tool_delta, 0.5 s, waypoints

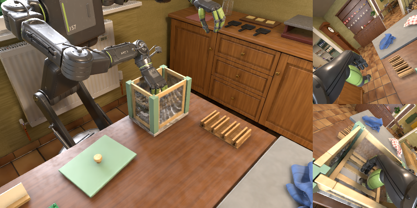R 7 608 850, 1 100 -2, 69 -2 -72, 18, tips 15 29 124, 24 61 125, 6 62 125, -10 43 56, -22 42 51. L 231 358 988, 24 94 -24, -68 34 65, 24, tips 16 -27 124, 21 -66 125, 4 -66 125, -13 -67 122, -28 -69 109. Base. Camera 720, 0 60 80, 100 1 0

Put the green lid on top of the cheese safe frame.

R500502389500500500501t500502500i500502500m500502500r500498510l501498507 L500500500500500500501t500500500i501500500m500500499r500500500l500500500 B500500500
